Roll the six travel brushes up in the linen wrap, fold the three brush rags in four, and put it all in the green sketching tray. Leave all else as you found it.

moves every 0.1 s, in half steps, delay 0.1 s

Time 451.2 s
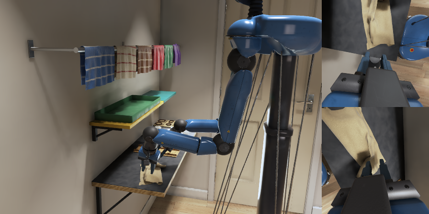C512 R494658628442582495420445524026e606607647 L486654575494593537595517473035e569606544

R508488548481490487504
R507490539485490488500
R505492527488494492500
R504496514493498495500
R501500504
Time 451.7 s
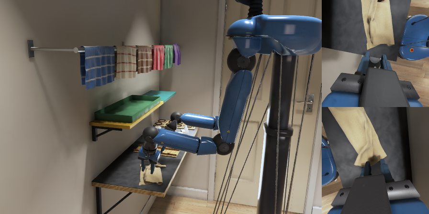C512 R496655638452585477413457525030e604607648 L486654575494593537595517473035e569606544

hold
hold
hold
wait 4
R492504499495506496500 L497504503505494498500
R481510500492512493500 L493512508508488496500
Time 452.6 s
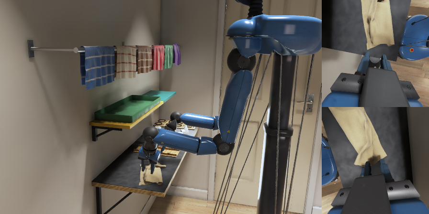C512 R496655638452585477413458526030e604607648 L486654575494592538595517474035e569606544

R473516499489516490500 L489516513510484495500
R471518498487518489500 L484518515513482494500
R467518499485522488500 L484520515515480493500
R465520498483524488500 L483520517516478491497
R463520497481524487500 L483522517516476491500
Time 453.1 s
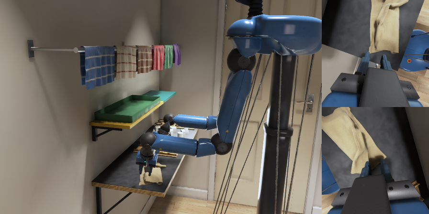C512 R488660638457587475416471546030e594606648 L482659579492588547599513492035e567606544

R463520497481524487500 L483522517517476493500
R463518497483524488500 L483520517517478493500
R465518496485524488500 L484520515515480493500
R469516497485522488500 L485518514513480494500
R473514499486518491500 L487516512513482494500
